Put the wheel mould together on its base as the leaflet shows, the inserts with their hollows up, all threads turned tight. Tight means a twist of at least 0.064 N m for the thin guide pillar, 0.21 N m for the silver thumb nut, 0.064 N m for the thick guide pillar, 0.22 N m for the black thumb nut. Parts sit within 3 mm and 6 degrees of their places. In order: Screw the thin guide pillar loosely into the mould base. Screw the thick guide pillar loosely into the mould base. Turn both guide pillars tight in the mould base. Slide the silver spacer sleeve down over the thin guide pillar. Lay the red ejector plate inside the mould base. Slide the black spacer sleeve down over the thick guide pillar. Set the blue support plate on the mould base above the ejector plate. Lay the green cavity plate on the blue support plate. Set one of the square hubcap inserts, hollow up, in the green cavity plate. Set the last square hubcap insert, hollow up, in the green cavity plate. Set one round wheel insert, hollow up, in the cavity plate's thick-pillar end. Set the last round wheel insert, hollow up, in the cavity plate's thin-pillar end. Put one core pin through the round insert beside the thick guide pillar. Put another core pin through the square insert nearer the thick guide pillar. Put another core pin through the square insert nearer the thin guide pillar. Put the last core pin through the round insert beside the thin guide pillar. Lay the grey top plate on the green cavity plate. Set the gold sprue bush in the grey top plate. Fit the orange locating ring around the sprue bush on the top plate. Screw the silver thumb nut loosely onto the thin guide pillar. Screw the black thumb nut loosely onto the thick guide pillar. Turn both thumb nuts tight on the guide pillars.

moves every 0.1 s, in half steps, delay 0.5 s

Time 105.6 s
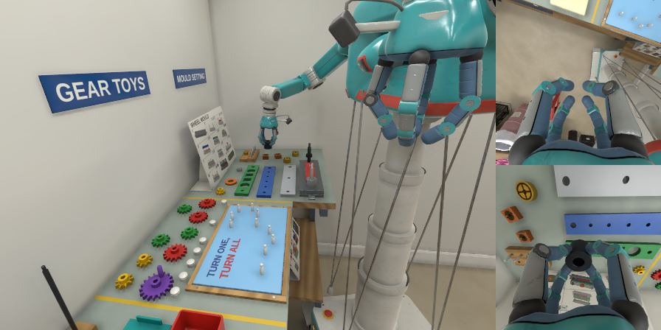C522 R520583522492599509417498444030t500478622i523500622m500522622r479500622e578517564 L545523321500600500423500564022t500518623i518500623m500483623r483500623e607464283

R599480510498498499500i466502477r534502477
R589482509i466502477r534502477
R569490505i466502477r534502477
R543502504i466502477r534502477
R520510504i466502477r534502477
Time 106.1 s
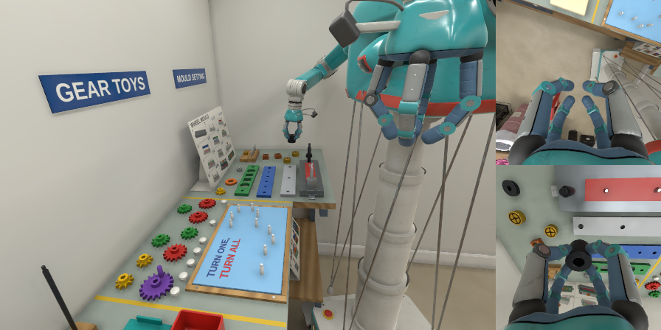C522 R545578524491599509418498443030t500478622i523500622m500522622r479500622e593508572 L545523321500600500423500564022t500518623i518500623m500483623r483500623e607464283

R506512502i466502477r534502477
R502510499i466503477r534503477
R500506500i466503477r534503477
R500502500i466503477r534503477
R500500500i466503477r534503477
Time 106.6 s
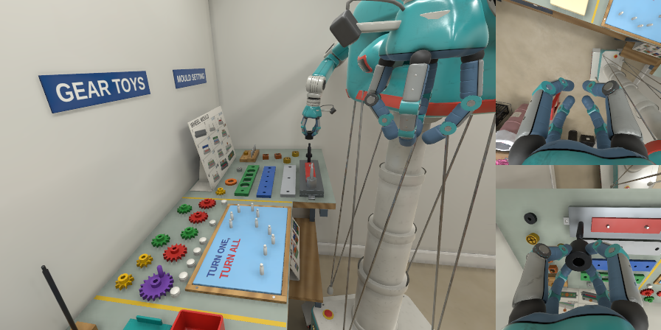C522 R563578526491599508418498443030t500478622i523500622m500522622r479500622e605495577 L545523321500600500423500564022t500518623i518500623m500483623r483500623e607464283

Ri466503477r534503477
Ri466503477r534503477
Ri466503477r534503477
Ri466503477r534503477
Ri466503477r534503477
